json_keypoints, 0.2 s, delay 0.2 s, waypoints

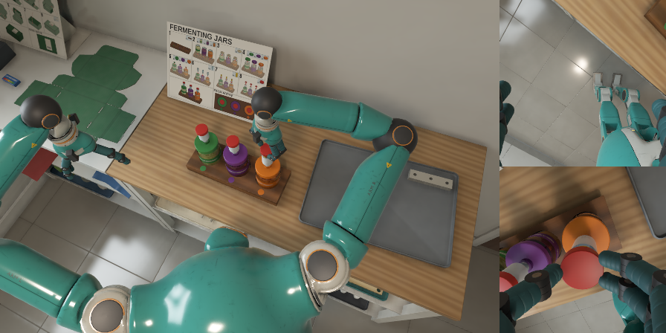R 402 -185 246, 7 0 -100, -83 -55 -6, 32, tips 0 -27 145, 12 22 146, -12 22 146. L 397 272 340, 0 0 -100, 0 -100 0, 126, tips 0 75 145, 12 -74 147, -12 -74 147. Base. Camera -80 -97 1088, 46 -3 -89, -19 -98 -7
{"right": {"points": [393.6, -185.7, 365.7, 423.5, -171.0, 247.5, 380.1, -199.9, 244.5], "thumb": [0.0, -27.0, 145.1], "index": [11.5, 22.5, 145.9], "middle": [-11.5, 22.1, 146.2]}, "left": {"points": [397.2, 272.2, 460.4, 397.4, 199.2, 340.4, 397.0, 345.3, 340.5], "thumb": [0.0, 75.1, 145.5], "index": [11.5, -74.0, 146.6], "middle": [-11.5, -74.0, 146.6]}, "base": [0.0, 0.0, 0.000]}

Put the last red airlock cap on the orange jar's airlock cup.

{"right": {"points": [382.5, -189.1, 354.7, 414.9, -175.4, 238.4, 384.4, -195.8, 233.4], "thumb": [0.0, -9.5, 139.7], "index": [11.5, 7.9, 140.9], "middle": [-11.5, 9.1, 142.2]}, "left": {"points": [397.0, 272.4, 460.5, 397.1, 199.2, 340.6, 396.9, 345.3, 340.4]}, "base": [0.1, 0.1, 0.000]}
